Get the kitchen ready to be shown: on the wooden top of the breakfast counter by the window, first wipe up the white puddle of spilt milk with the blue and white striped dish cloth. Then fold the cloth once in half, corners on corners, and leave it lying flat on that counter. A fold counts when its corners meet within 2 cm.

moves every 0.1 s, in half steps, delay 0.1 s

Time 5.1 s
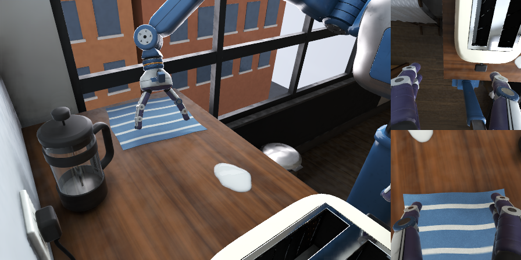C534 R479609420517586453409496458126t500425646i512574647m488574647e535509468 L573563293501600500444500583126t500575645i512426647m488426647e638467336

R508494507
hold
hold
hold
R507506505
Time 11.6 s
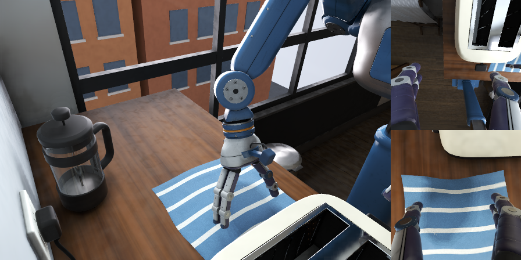C534 R529610346518592466417495445126t500426646i512574647m488574647e567494398 L574563293500600500444500583126t500575645i512426647m488426647e638467336

R452502582526500515500
R453502584526502515500
R453502583526502515500
R453502583526500515500
R455502579524500514500
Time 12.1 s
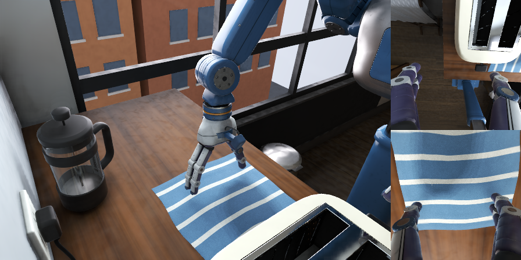C534 R515611368505599488417497444126t500425645i512574647m488574647e560491407 L574563293500600500444500583126t500575645i512426647m488426647e638467336

R465500559519502512500
R483500530
R498498510506500502500
R503498503
hold
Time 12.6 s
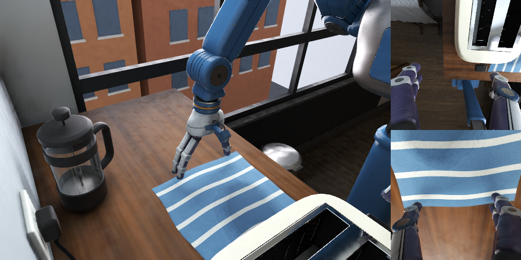C534 R508612379499600499417498445126t500425645i512574647m488574647e557490412 L573563293501600500444500583126t500575645i512426647m488426647e638467336

hold
hold
R501506498
R497518492
R497526492501498498500
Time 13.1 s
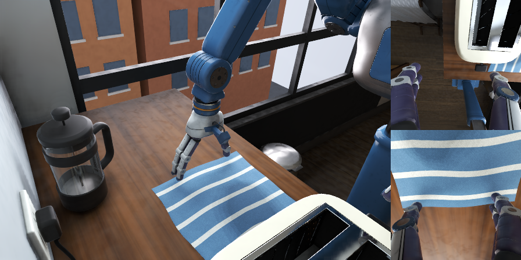C534 R508613378499600499417499445126t500425645i512574647m488574647e557491411 L574563293501600500444500583126t500575645i512426647m488426647e638467336

R500528496
R502524501500500500500
R506514502
R506512502
R503510503m500499500
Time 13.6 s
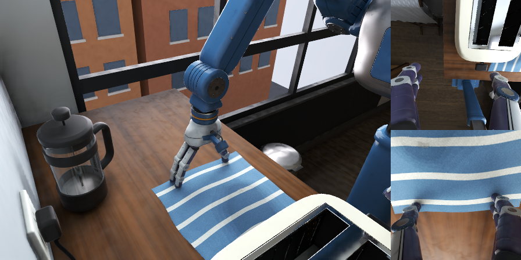C534 R507617377499600500417499444126t500424645i512574647m488575646e554496409 L574563293500600500444500583126t500575645i512426647m488426647e638467336

R494508509
R481508520t500502501
R471506529
R466506531t500503502
R464506531m500499501
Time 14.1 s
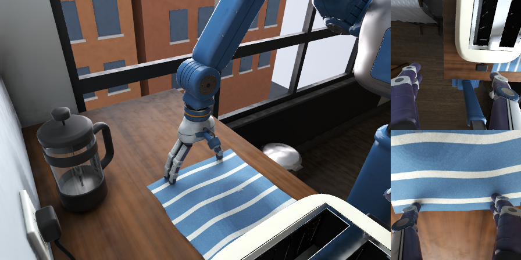C534 R502617381500600499417499444126t500424645i512574647m488575646e551496413 L574563292500600500444500583126t500575645i512426647m488426647e638467336

R466506529m500499501
R466508529t500504502
R466506529m500498501
R467506532t500505502
R465506533t500505502
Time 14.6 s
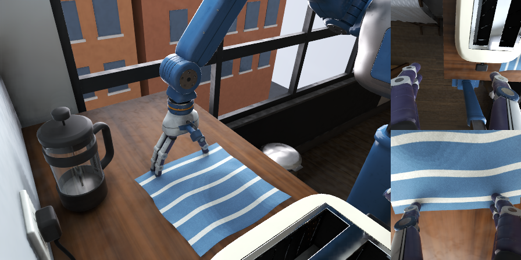C534 R493617387500600499417500444126t500424645i512574647m488574647e545499420 L574563292500600500444500583126t500575645i512426647m488426647e638467336

R467506532
R469508533
R473506534
R476506538t500505501
R479506541
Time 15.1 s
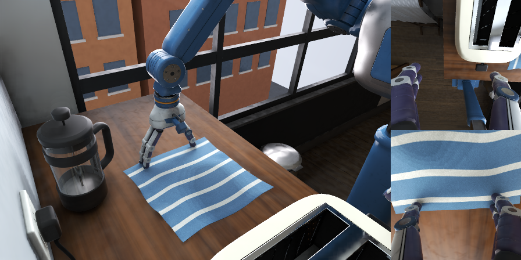C534 R485617394500600499417500444126t500425646i512574647m488574647e541502426 L574563292500600500444500583126t500575645i512426647m488426647e638467336

R484508543
R487508549
R489506554
R490506561
R492506566t500502501
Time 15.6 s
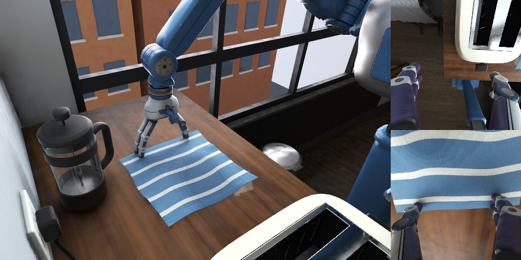C534 R480617405500600499417500444126t500427646i512574647m488574647e538503434 L574563292500600500444500583126t500575645i512426647m488426647e638467336

R493506571502500501500t500501501
R494506573
R492506572t500501501m500497501
R489506573t500501501
R483506573t500501501
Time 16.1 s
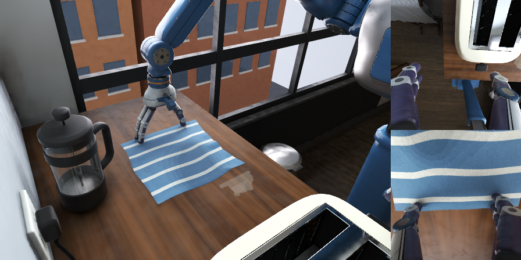C534 R477617421500600499417500444126t500426646i512574646m488574647e536503448 L574563292500600500444500583126t500575645i512426647m488426647e638467336

R479506572
R475506572
R469506570
R475506555
R492506529
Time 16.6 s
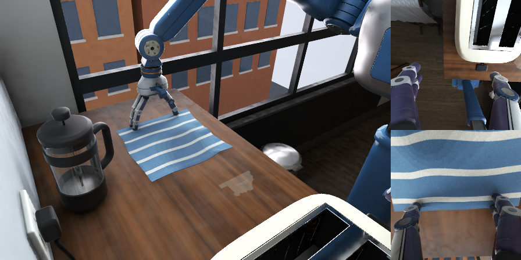C534 R470617438500600499417500444126t500424646i512574646m488574647e534507459 L574563292500600500444500583126t500575645i512426647m488426647e638467336

hold
Rt500503501
R505498509t500504501i500498501m500497501
R504486510t500513500i500488500m500487500
R508468512500498500500m500488500
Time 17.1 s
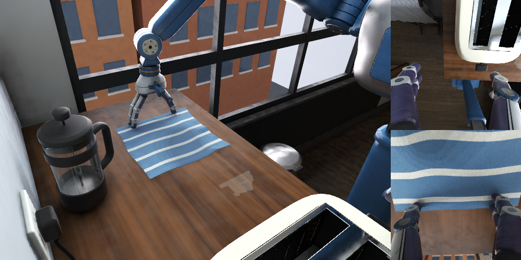C534 R469617439500600500417500444126t500427646i512573647m488572647e534508461 L574563292500600500444500583126t500575645i512426647m488426647e638467336

R514462514502490501500t500509499i500490499m500490499
R521472517502478501500t500507499i500490499m500490499
R527486519500470500500t500506500i500489500m500489500
R528494522500464500500t500506500i500488500m500488500 L503498503
R527496524502464501500t500506500i500488500m500488500
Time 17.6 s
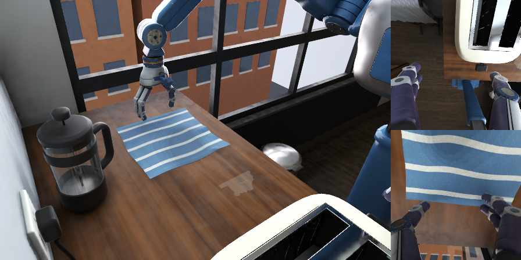C534 R472611441499600499429499429095t500442646i512554647m488553647e537503466 L574563292500600500444500583126t500575645i512426647m488426647e638467336

R527496524503464499500t500507500i500488500m500488500
R528496522501464498500t500508500i500488500m500488500
R530496523500464500500t500509500i500488500m500488500
R530496523502464501500t500509500i500488500m500488500
R529496525503464499500t500509500i500488500m500488500
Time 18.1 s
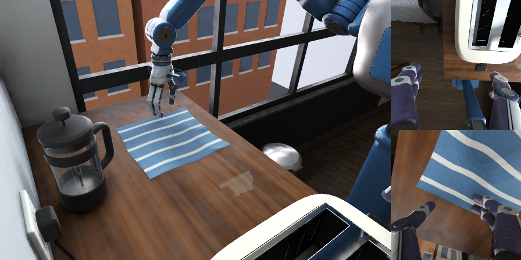C534 R478611445499600499459499409066t500453646i512537647m488536647e540502475 L573563292501600500444500583126t500575645i512426647m488426647e638467336

R529496525501464498500t500509500i500488500m500488500
R530496523501464498500t500511500i500489500m500493500
R531494524501464498500t500512500i500495500m500495500
R533494524501464498500t500512500i500496500m500496500
R531496525501464498500t500512500
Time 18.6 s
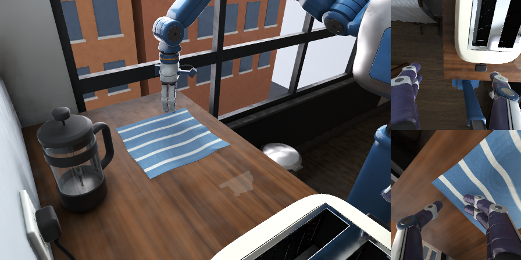C534 R483611449500600499494499400038t500468646i512523647m488523647e543503484 L573563293501600500444500583126t500575645i512426647m488426647e638467336

R531496525501464498500t500509498i500491498m500491498
R533494526500464500500t500505500i500499500m500499500
R533494524500464500500t500508498i500495499m500495499
R534494527501464498500t500501501i500503501m500503501
R534494527501466498500
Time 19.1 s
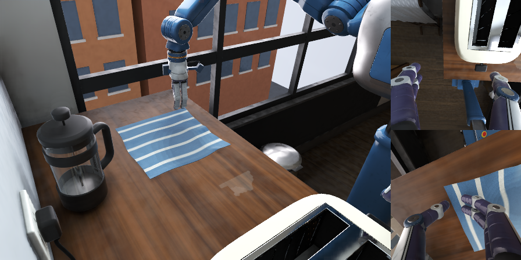C534 R489611452500600498530498405019t500481645i512517646m488517646e548507495 L573563293501600500444500583126t500575645i512426647m488426647e638467336

R530494523501474498500t500497501
hold
hold
R514494512501500498500
hold
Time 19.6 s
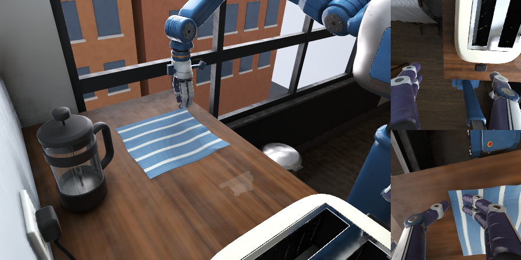C534 R491611454501600499544499410024t500478646i512520647m488520647e550511501 L573563293501600500444500583126t500575645i512426647m488426647e638467336

R515494515
hold
hold
hold
R515498511
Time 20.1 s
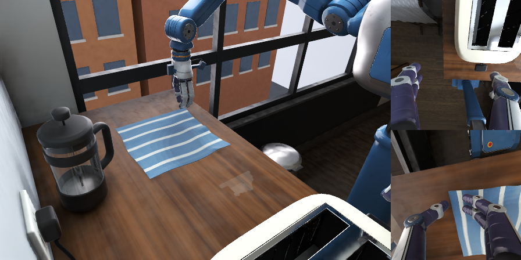C534 R491611454501600499544499410024t500478646i512520647m488520647e550511501 L573563293501600500444500583126t500575645i512426647m488426647e638467336

R515508506
R516518504501502498500
R516522502500504500500
R515520500500504500500
R513510505
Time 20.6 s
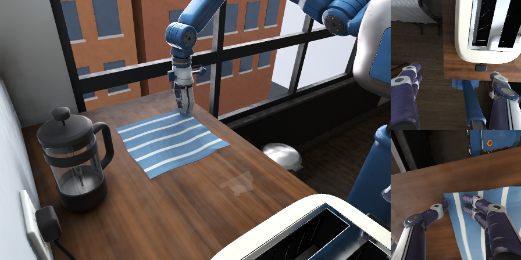C534 R492616452501600499543499410024t500478646i512520647m488520647e548510497 L573563293501600500444500583126t500575645i512426647m488426647e638467336

R513504510
R513502512
R513500512m500502500
Ri500502501
hold
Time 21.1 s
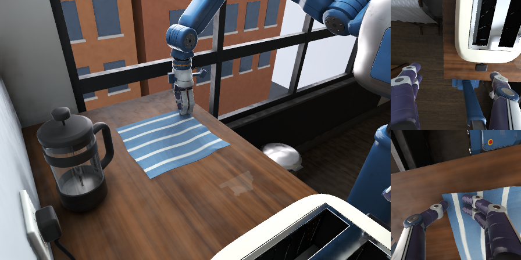C534 R492617452500600499543499410024t500478645i512519646m488520646e547509495 L574563293500600500444500583126t500575645i512426647m488426647e638467336

hold
Rt500505500i500496500m500496500
hold
Rt500505500
Rt500505500i500496500m500496500
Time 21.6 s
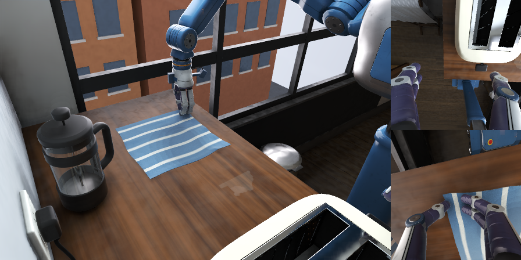C534 R492617452500600499543499409019t500481645i512517646m488518646e547509495 L574563293500600500444500583126t500575645i512426647m488426647e638467336

Rt500505500i500496500m500496500
R514498512m500496500
Rt500504500i500496500m500496500
Rt500504500i500496500m500496500
R514500514t500504500m500495500
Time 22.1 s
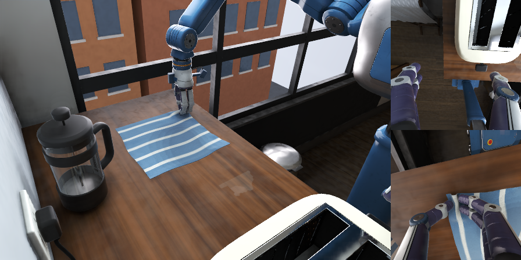C534 R492617452500600499543499410009t500487645i512513646m488514646e547509495 L574563292500600500444500583126t500575645i512426647m488426647e638467336

Rt500504500i500496500
Rt500504500m500495500
R512498513t500504500i500496500m500495500
Rt500505500i500495500m500495500
R511500515t500505500m500494500
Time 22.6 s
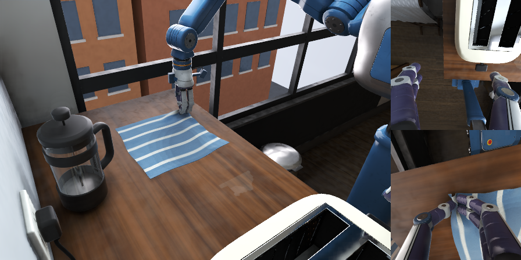C534 R492617451500600499543499410000t500493645i512508646m488509647e547509495 L574563292500600500444500583126t500575645i512426647m488426647e638467336

Rt500505500i500495500
Rt500505500i500494500m500499500
Rt500501499m500499499
Rt500505497i500496498m500495498
R514500514t500509496i500494497m500491497
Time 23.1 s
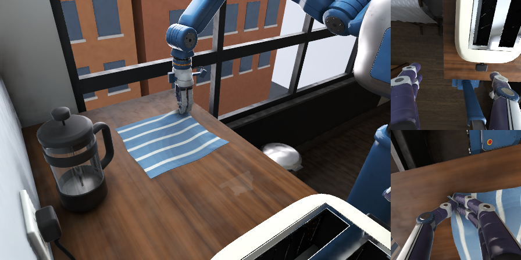C534 R492616451500600499543499409000t500494647i512507648m488508648e547509495 L574563292500600500444500583126t500575645i512426647m488426647e638467336

Rt500512495i500492496m500489496
Rt500513494i500491496
hold
hold
R517468507501502498500t500512495
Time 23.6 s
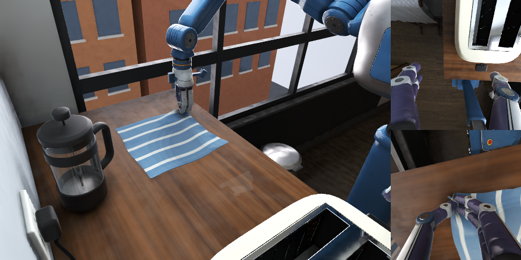C534 R492616451500600499543499410000t500494646i512507647m488507648e547509495 L574563293500600500444500583126t500575645i512426647m488426647e638467336

R524442499501504498500
R532432491501504498500
R539438484501504498500
R543444474501506498500
R544456466501506498500
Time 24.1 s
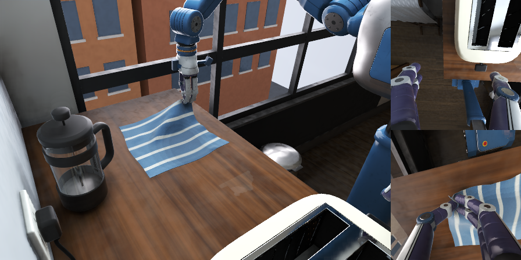C534 R496604447500600499540499409000t500495647i512507647m488507648e551505498 L573563293501600500444500583126t500575645i512426647m488426647e638467336

R546468461501506498500
R549478455501506498500
R549490453501506498500
R549500453498506499500
R547510454498506499500
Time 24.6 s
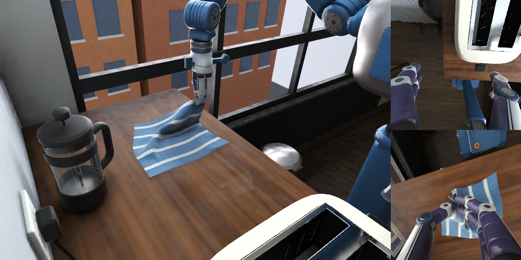C534 R507597431500600501535501406000t500495647i512507647m488507648e552490485 L573563293501600500444500583126t500575645i512426647m488426647e638467336

R541516458498506499500
R527512476
R514506497
hold
hold
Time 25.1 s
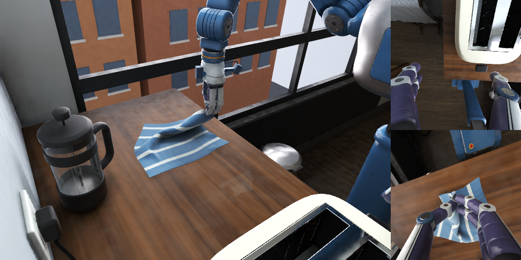C534 R513600422500600500532500405000t500495647i512507647m488507648e552482469 L573563292501600500444500583126t500575645i512426647m488426647e638467336

hold
hold
R517520494
R529544482
R532552481
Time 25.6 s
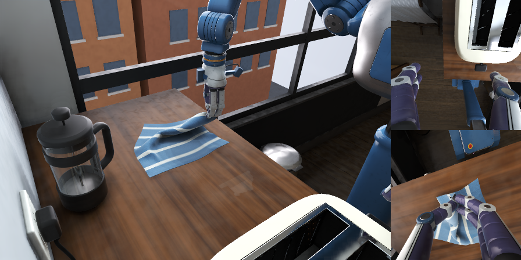C534 R515603420500600500532500405000t500495647i512507647m488507648e552482467 L573563293500600500444500583126t500575645i512426647m488426647e638467336

R528548485
R520542493
R513534501
R510520506
hold
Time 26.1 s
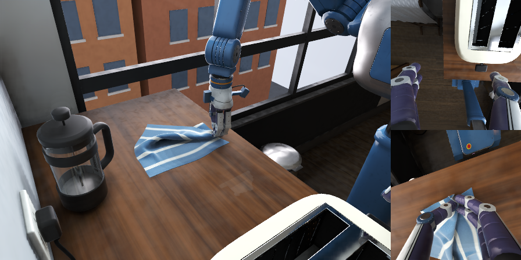C534 R519615415500600500532500405000t500495647i512507647m488507648e548484450 L573563293501600500444500583126t500575645i512426647m488426647e638467336

hold
hold
Rt500509495i500493497m500492496
Rt500499497i500501498m500500498
Rt500488499i500511499m500510499
